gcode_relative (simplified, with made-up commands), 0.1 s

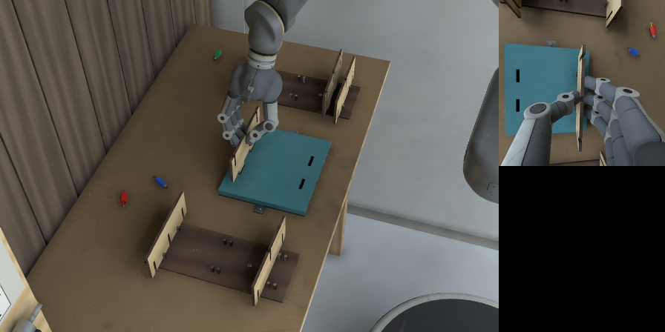R 639 -19 954, 8 33 -94, 99 8 12, 0, tips 0 -13 175, 30 10 178, 0 9 177, -30 8 178. Base. Camera 131 965 2083, 30 -59 -74, -91 -42 -3

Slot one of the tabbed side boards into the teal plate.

G91 G1 X0.0 Y0.3 Z-1.4
